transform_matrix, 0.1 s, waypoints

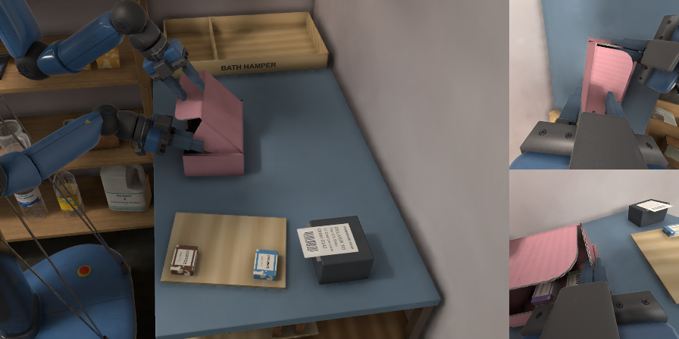R 502 -81 104, 92 -25 -30, -27 -96 -2, 6. L 506 9 202, 53 -13 -84, -81 21 -55, 45. Base. Camera 388 -1003 902, 19 69 -69, 97 -25 2
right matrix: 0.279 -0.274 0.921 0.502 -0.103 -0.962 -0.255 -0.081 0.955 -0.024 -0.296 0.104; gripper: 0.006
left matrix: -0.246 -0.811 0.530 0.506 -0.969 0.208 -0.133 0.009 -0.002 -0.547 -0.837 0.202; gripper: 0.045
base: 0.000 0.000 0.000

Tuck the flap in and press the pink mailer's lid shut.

right matrix: 0.276 -0.276 0.920 0.502 -0.102 -0.961 -0.258 -0.081 0.956 -0.023 -0.294 0.105; gripper: 0.017
left matrix: -0.242 -0.811 0.532 0.506 -0.970 0.200 -0.136 0.009 0.003 -0.549 -0.836 0.209
base: 0.000 0.001 0.000
